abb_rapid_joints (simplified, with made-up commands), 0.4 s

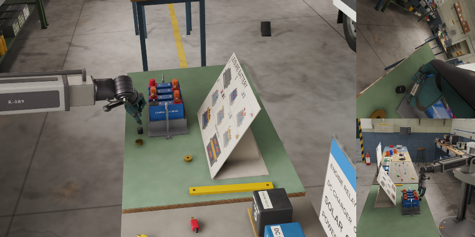R joints 11 82 62 39 -67 -103, 650 -4 67, 29 -8 -95, 26 97 0, 36, tips 14 22 122, 24 73 123, 6 73 123, -9 31 78, -18 32 70. Torso joints 701. Base. Camera 160 -1337 949, 38 76 -54, 88 -47 -5
MoveAbsJ [10.7,81.6,61.9,39.1,-66.7,-103.0], v10, fine, tool0;
g_MoveTo 35.6;
Set_thumb [14.5,22.1,122.2];
Set_index [23.5,72.8,122.7];
Set_middle [6.2,72.6,122.9];
Set_ring [-8.6,31.3,78.2];
Set_little [-18.3,32.1,69.9];
Set_torso [701.2];
Set_base [0.0,0.0,0.0];

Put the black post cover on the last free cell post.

MoveAbsJ [10.8,81.0,62.4,39.0,-66.3,-103.3], v20, fine, tool0;
g_MoveTo 35.5;
Set_thumb [14.6,22.1,121.7];
Set_index [23.5,72.4,122.6];
Set_middle [6.0,72.4,122.8];
Set_ring [-8.6,31.2,77.8];
Set_little [-18.1,32.3,70.1];
Set_base [0.1,0.0,0.0];
